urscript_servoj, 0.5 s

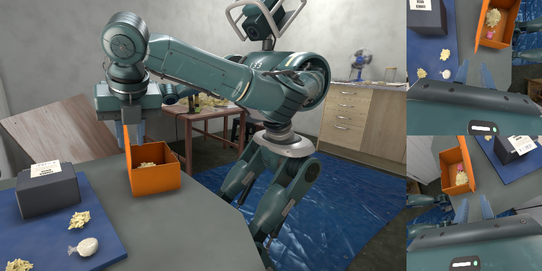R joints 67 24 -36 70 -92 96 -50, 576 -105 182, 2 68 -73, 100 -5 -2, 26. L joints 87 37 -58 51 -85 105 -75, 588 286 200, -1 -44 -90, -100 4 -1, 26. Torso joints 317. Base. Camera 639 764 358, -39 -87 -31, -91 41 1
servoj([1.1771, 0.4175, -0.6255, 1.2219, -1.6104, 1.6709, -0.8684]) # right
rq_move(195) # right
servoj([1.5145, 0.6470, -1.0209, 0.8843, -1.4868, 1.8386, -1.3144]) # left
rq_move(195) # left
set_torso([0.317])
set_base([0.000, 0.000, 0.0000])

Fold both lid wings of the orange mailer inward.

servoj([1.1879, 0.3979, -0.6621, 1.2296, -1.6480, 1.6647, -0.8480]) # right
servoj([1.5054, 0.6396, -1.0417, 0.9470, -1.5149, 1.8196, -1.2564]) # left
set_base([0.000, 0.000, 0.0002])
